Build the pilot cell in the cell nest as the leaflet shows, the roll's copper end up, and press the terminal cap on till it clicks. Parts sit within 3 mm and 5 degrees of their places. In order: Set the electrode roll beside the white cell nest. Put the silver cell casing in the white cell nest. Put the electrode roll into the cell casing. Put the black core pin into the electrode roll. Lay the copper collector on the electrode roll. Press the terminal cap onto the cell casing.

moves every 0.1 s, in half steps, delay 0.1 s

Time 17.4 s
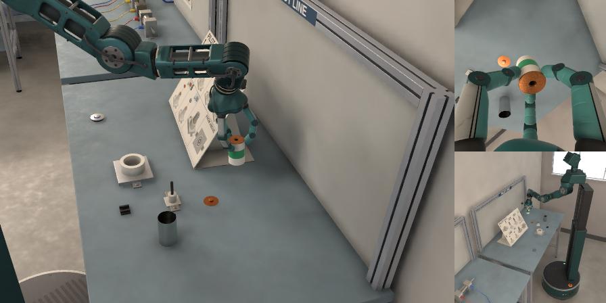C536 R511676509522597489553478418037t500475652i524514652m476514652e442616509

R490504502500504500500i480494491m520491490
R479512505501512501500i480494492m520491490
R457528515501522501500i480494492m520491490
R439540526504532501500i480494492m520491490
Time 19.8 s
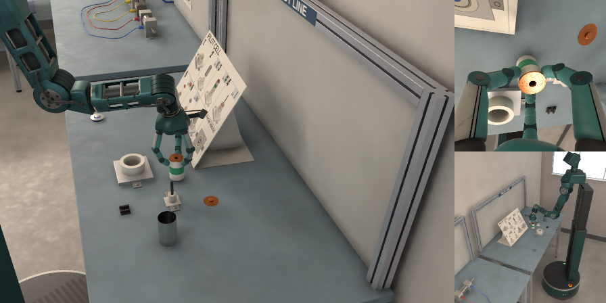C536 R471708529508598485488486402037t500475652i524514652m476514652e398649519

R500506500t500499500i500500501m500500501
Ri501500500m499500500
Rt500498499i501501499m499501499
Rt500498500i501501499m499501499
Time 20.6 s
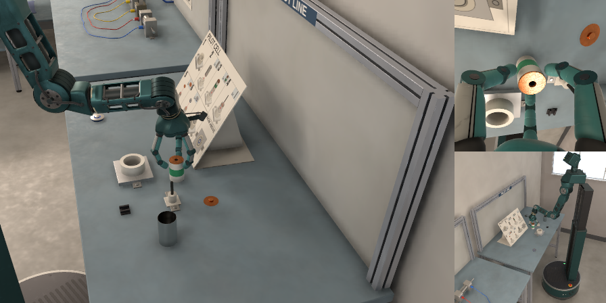C536 R471709529508598485488486402056t500464652i532518652m468519652e398649519

R500496500
R500480500m500500501
R500460497
R499444480500506500500
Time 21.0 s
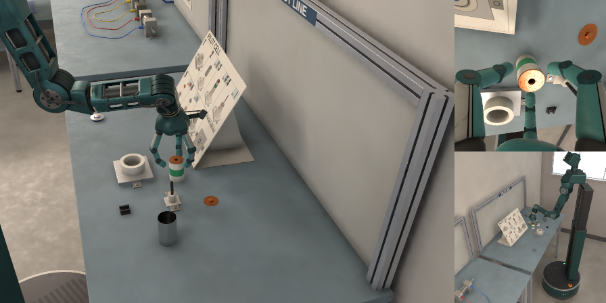C536 R471706529508598485488486402059t500462652i533519652m467519652e398649519

R501438457503516500500
R499450426507526501500
R501466404507534501500
R500480395509538502500
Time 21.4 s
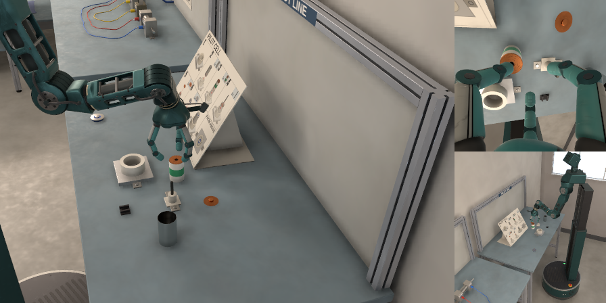C536 R470694515506599488472490404059t500462652i533519652m467519653e398649515

R502488399509540502500
R499494405507540501500
R499496408507542501500
R501498406507542501500
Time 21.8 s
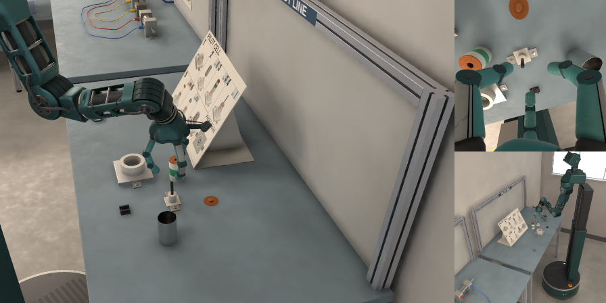C536 R470692495502600493446495416059t500462652i533519652m467519653e399648508

R501500404507540501500
R500504395507538501500
R500508392507536501500
R500512411504526501500
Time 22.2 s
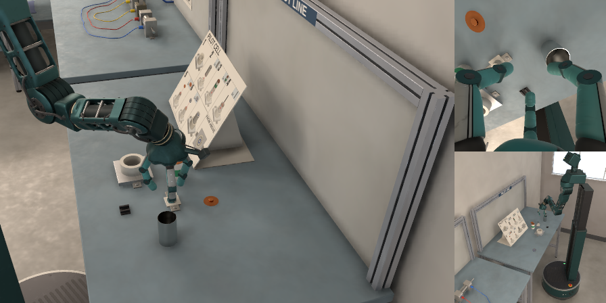C536 R470693474500600499425499434059t500462652i533519652m467519653e402645499

R498512439503516500500
R500508470499508499500
hold
hold
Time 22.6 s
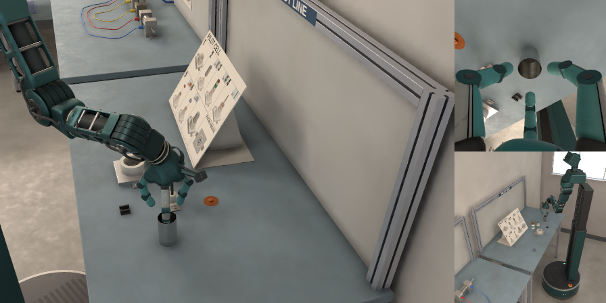C536 R470695466500600500420500440059t500462652i533519652m467519653e403644495

hold
R500500500
hold
R500508500
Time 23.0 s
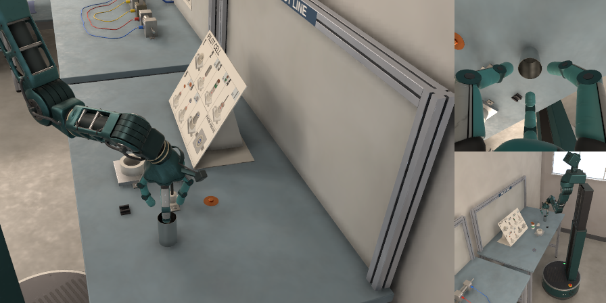C536 R470695466500600500420500440059t500462652i533519652m467519653e403644495

R501520501
R501536501
R500548500
R499548501t500504501i496498501m505497500
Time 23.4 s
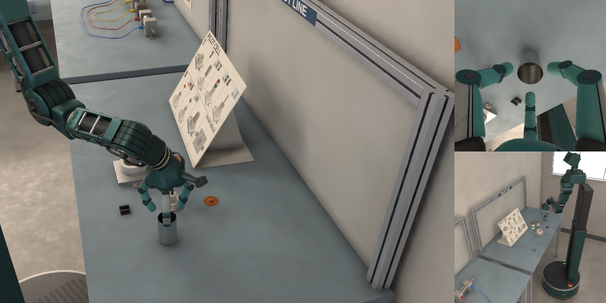C536 R470702466500600500420500440059t500462652i533519652m467519653e403644495

R500538500
R500524500t500504500i496498500
Rt500506500i495497500m505497500
R500504500t500506500i495497500m505497500
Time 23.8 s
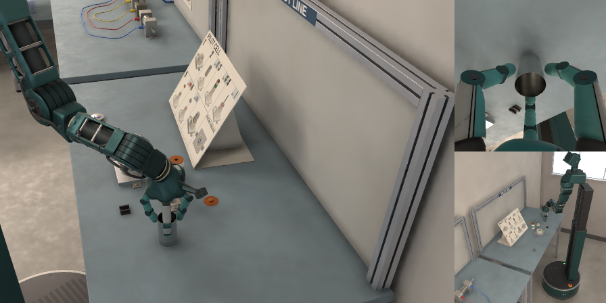C536 R470707466500600500420500440048t500468653i528516653m472516653e403644495

Rt500505500i495497500m505497500
R500500500t500501500i498499500m501500500
Rt500505498i494497497m506496497
Rt500509496i489494495m512493495
R499490501t500512495i485492493m515491493
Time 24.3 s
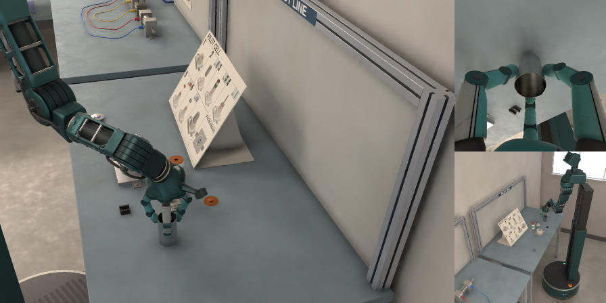C536 R470708466500600500420500440042t500471653i526515652m475515653e403644495

R497472503
R490458520500498500500i486492495
R476450551501496501500
R462454578501494501500
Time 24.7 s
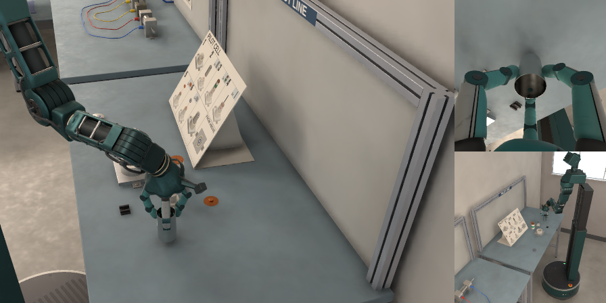C536 R469702469500600500420500440041t500472652i525514652m475514652e400646498

R454464596500492500500
R449476605500492500500
R448482606501490501500
R449486605501490501500
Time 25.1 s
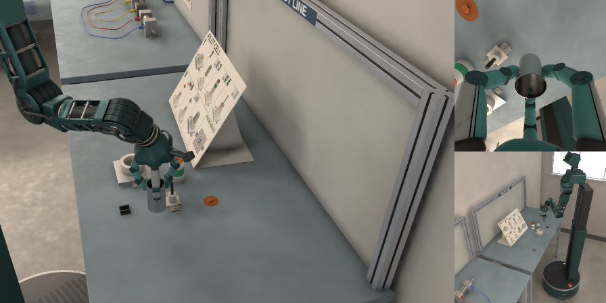C536 R459695488500600499424500435041t500472652i525514652m475514652e388652510

R450490603501490501500
R449492605501490501500
R449494605503490500500
R448496606503490500500
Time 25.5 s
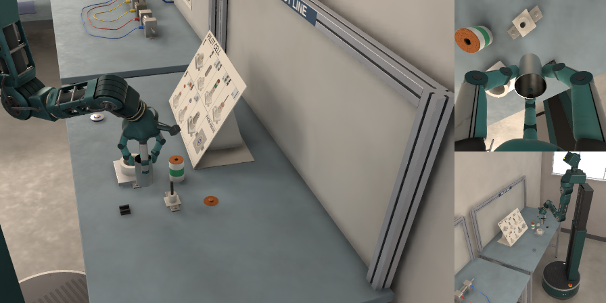C536 R449692510500600499429499430041t500472652i525514652m475514652e374653518

R449500605501492501500
R457504590500494500500
R468506565501496499500
R481506539
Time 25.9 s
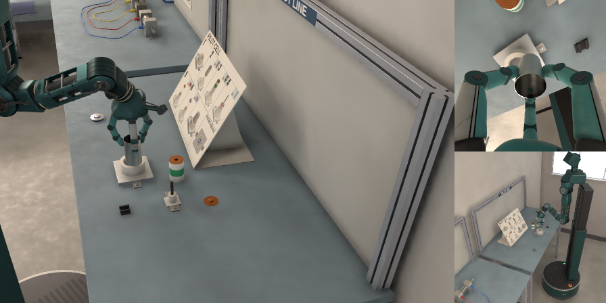C536 R439693530500600499433499426041t500472652i525514652m475514652e363653519

R492504517
R499502504501500501500
hold
hold
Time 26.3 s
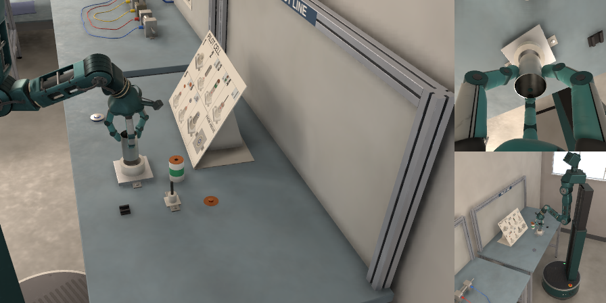C536 R438693534500600500433500426041t500472652i525514652m475514652e362653518

R503510500
R503520500
R503524500
R500524500
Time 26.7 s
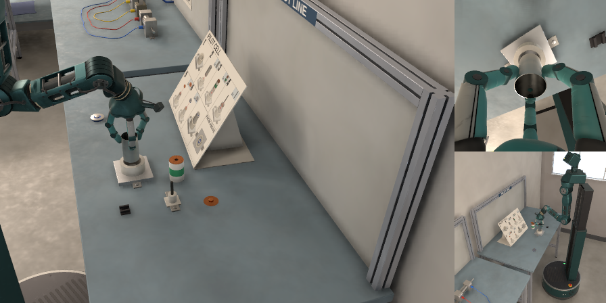C536 R438696534500600500433500426041t500472652i525514652m475514652e362653518

R500528500
R499532501t500508498i489494496m511493496
R499530501t500503499i496498499m504498499
R500524500t500499500i501500500m499500500
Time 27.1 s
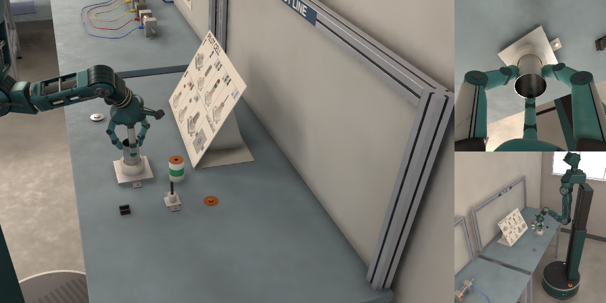C536 R438702534500600500433500426041t500471652i525514652m475514652e361653518

R500514500t500499500i501501500m499501500
R500506500t500498500i501501500m499501500
Rt500498500i502501500m498501500
Rt500495500i505503500m496503500
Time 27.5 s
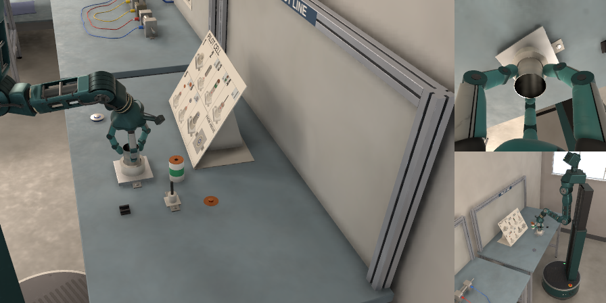C536 R438705534500600500433500426045t500469652i527515653m473516653e361653518

hold
hold
R500478500
R503458500t500499500m499501500
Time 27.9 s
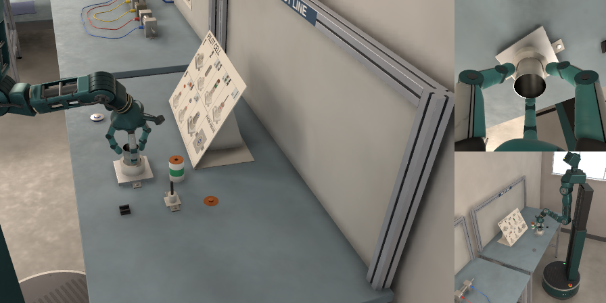C536 R438705534500600500433500426055t500464652i531518653m469518653e361653518

R517448496t500499500
R535452494
R569466486
R600484482
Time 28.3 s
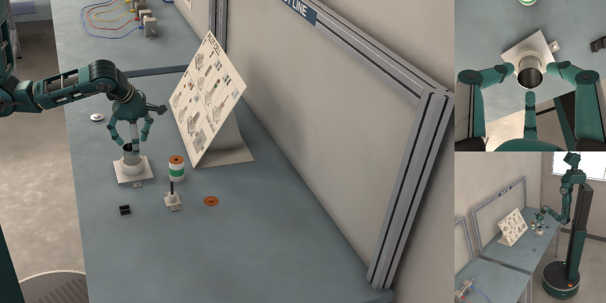C536 R441695533500600500433500426056t500464652i532518653m468518653e365653518

R615502480
R611512481
R587518484
R558518490
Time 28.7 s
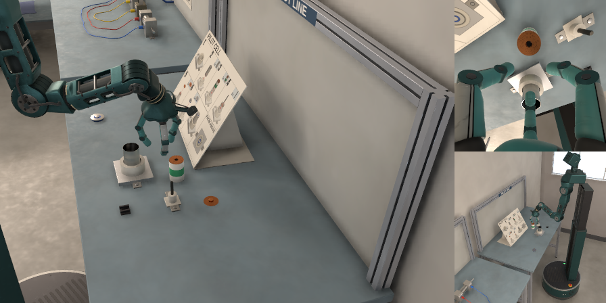C536 R465695529499600500433500426056t500464652i532518653m468518653e391651518

R525512496
hold
hold
R500500500
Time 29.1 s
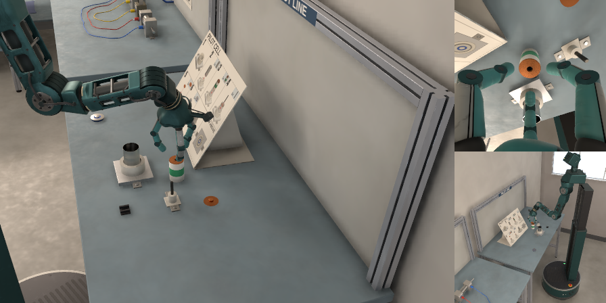C536 R471697528500600500433500426056t500464652i532518653m468518653e394651518

R500504500
R500522500
R499540501t500503500i497498500m503498500
R499544501t500505500i495497500m505497500
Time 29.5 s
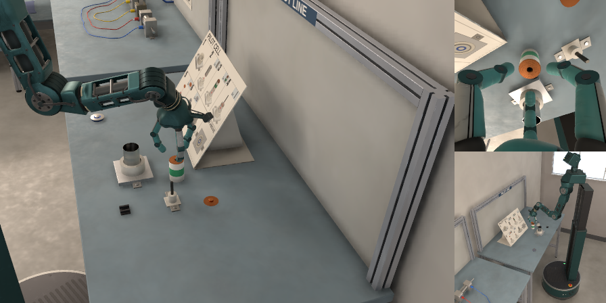C536 R471700528500600500433500426056t500464652i532518653m468518653e393651518

R499538501t500505500
R500524500t500505500i495497500m505497500
R500510500t500505500i495497500m505497500
Rt500505500i495497500m505497500
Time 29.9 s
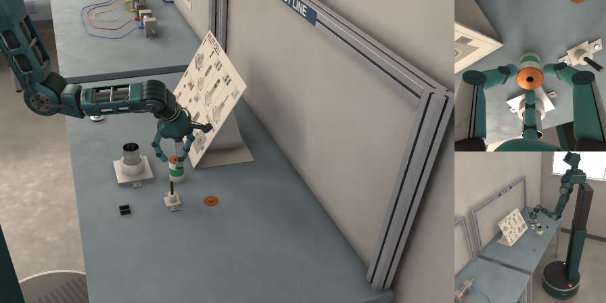C536 R470707528500600500433500426043t500470652i526515653m474515653e393651518

R500500500t500499500i498499500m505497500
Rt500501499m501499499
Rt500506498i492495497m507496497
R500498500t500512496i486492494m512493494
R500484500
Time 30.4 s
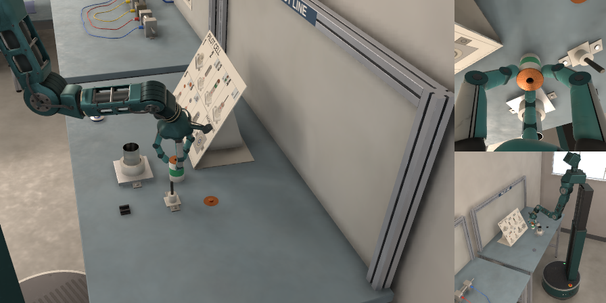C536 R470707528500600500433500426038t500472652i524514653m478513652e393651518

R500464500500498500500
R493436502500496500500t500511496i486491493m512493494
R478414504500492500500t500512496i485491493m513492494
R455408508500490500500t500513495i484490492m515491493
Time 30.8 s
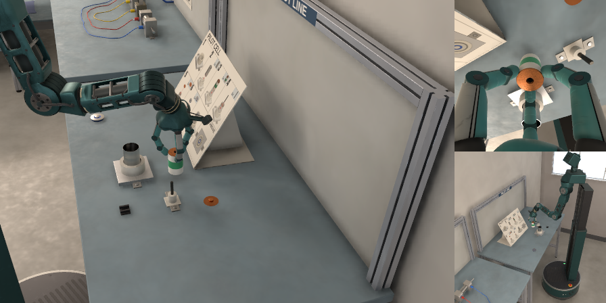C536 R469696529500600500435500424037t500472652i523514652m478513652e392651518

R438416512500488500500t500514495i483489492
R420434514500486500500
R410450516499486501500m515491493
R403470518500486503500
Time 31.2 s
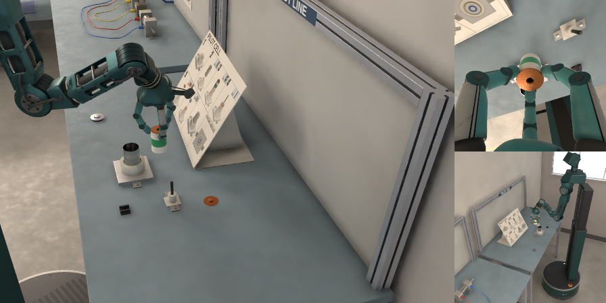C536 R454681531501600500442500418036t500472652i523513652m478513652e383653518

R406486518500488503500
R427506512500492503500
R456516507
R483514504
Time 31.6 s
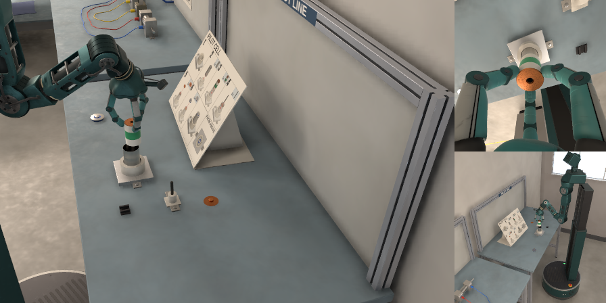C536 R439681534500600500447500415036t500472652i523513652m478513652e373653519

R496504502
hold
hold
R500506500i483489492
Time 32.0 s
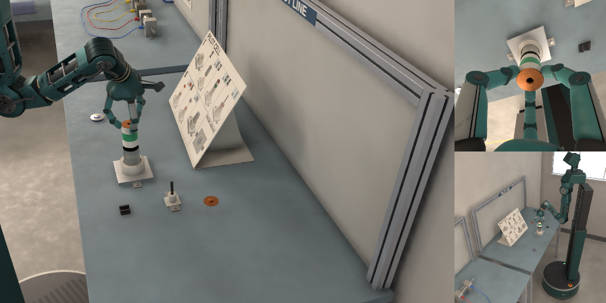C536 R438682534500600500447500415036t500472652i523513652m478513652e370653519

R500516500i483489492
R500520500i483489492
R501520499i483489492
R501528499i483489492
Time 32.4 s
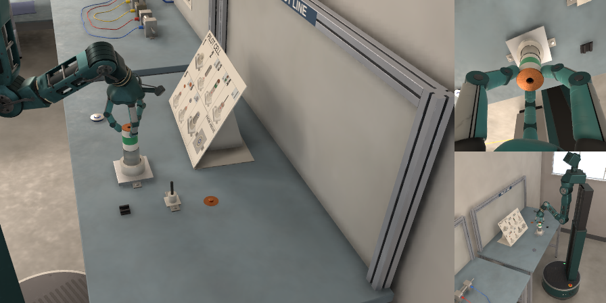C536 R438686534500600500447500415036t500472652i523513652m478513652e368653518

R500536500i483488492
R499542501i483488492
R499544501t500511496i487491494m511493495
R500536500t500504499i496497499m504498499
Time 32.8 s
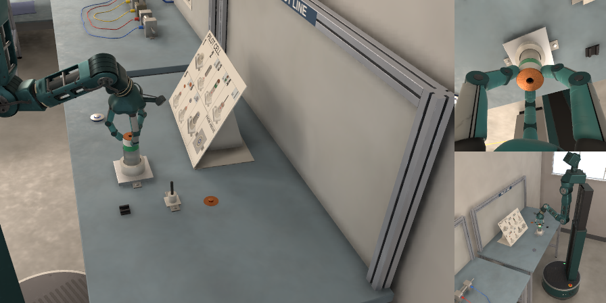C536 R438695534499600500447500415037t500472652i523514652m478513652e365653518

R500524500t500499500i501500500m499500500
R500512500t500499500
R500504500t500498500i501501500m499501500
R499502499t500496500i504502500m496503500
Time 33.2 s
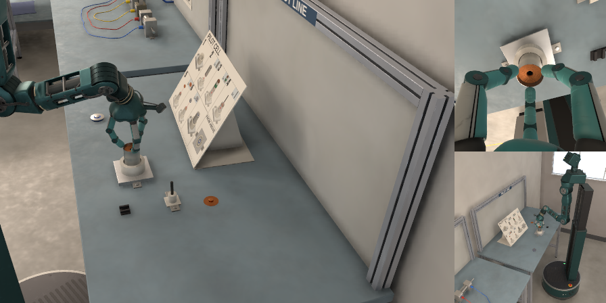C536 R438698534500600500447500415039t500471653i524514653m477513652e364653518

Rt500495500i505503500m494504500
hold
hold
Rm498501500
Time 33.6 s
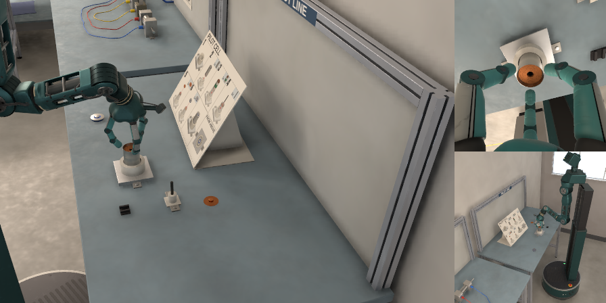C536 R438698534500600500447500415051t500466653i529517653m471517652e364653518

hold
R500498500
R501486499
R507474493t500503500i497498500m502499500
R527472473t500509500i492495500m507496500
R549478455t500512500i489494500m510494500
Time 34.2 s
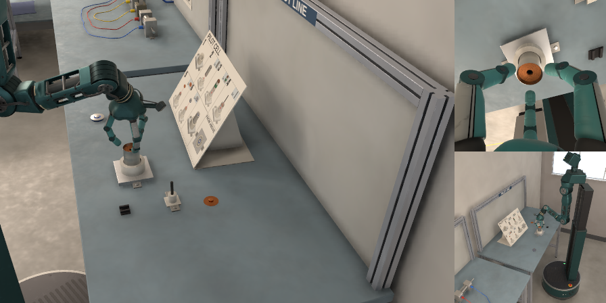C536 R439695533500600500448500415049t500468653i528516653m471517652e367653519

R566488438500502500500t500511500i490494500m510494500
R574498430500504500500t500505500i495497500m504498500
R575506425500504500500t500503500i497498500m504498500
R574508427500504500500t500503499i496498498m503498499
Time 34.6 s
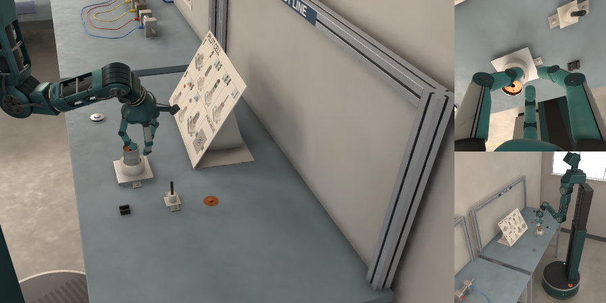C536 R453693520500600501446500416026t500479653i518510653m480511652e383653516

R573512428t500507497i491495495m508495496
R567516434499502499500t500501500i499499500m501500500
R551518449499502499500t500498501i503501501m499500501
R532516467
